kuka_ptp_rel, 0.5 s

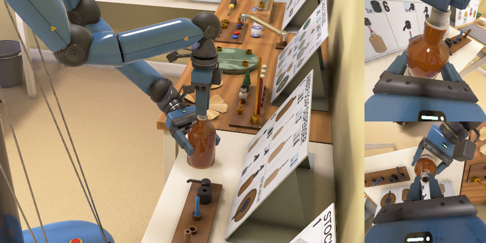R joints -22 25 75 0 -100 28, 548 -27 175, 0 0 -100, 10 99 0, 23. L joints -15 10 46 105 -33 59, 553 -30 62, 62 -71 -34, -75 -66 0, 80. Torso joints 830. Base. Camera 627 -1214 831, -10 86 -51, 99 12 1

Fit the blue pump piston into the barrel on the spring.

R: PTP_REL {A1 5.74, A2 -2.25, A3 6.59, A4 0.00, A5 -4.32, A6 -5.75}
R: GRIP(28.1)
L: PTP_REL {A1 -0.05, A2 0.01, A3 0.01, A4 -0.01, A5 0.05, A6 0.02}
L: GRIP(70.1)
